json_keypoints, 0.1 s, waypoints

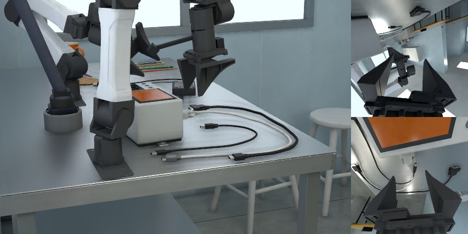R 307 -163 116, 11 1 -99, -12 99 0, 75. L 262 93 130, 64 -73 -24, 74 50 45, 75. Camera -164 -1508 451, 29 92 -28, 95 -30 -1
{"right": {"points": [293.0, -164.5, 234.9, 312.5, -210.2, 115.8, 301.0, -115.9, 115.6]}, "left": {"points": [185.7, 180.6, 158.9, 297.7, 117.0, 150.7, 227.2, 69.3, 108.4]}}

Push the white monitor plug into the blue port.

{"right": {"points": [291.3, -165.3, 264.5, 339.8, -207.9, 152.8, 328.4, -113.6, 152.2]}, "left": {"points": [185.7, 180.6, 158.9, 297.6, 116.9, 150.7, 227.1, 69.3, 108.4]}}
